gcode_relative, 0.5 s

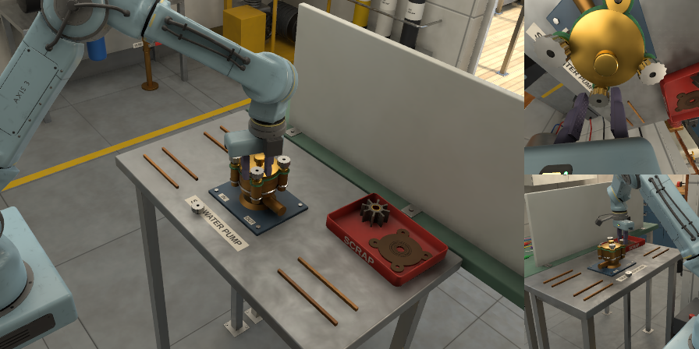R 564 -199 117, 0 0 -100, 94 -34 0, 34. Base. Camera 31 -811 717, 52 61 -60, 78 -63 4

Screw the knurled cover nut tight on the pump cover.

G91 G1 X-4.1 Y16.4 Z0.2 A0.3 B0.2 C63.8 S33.8
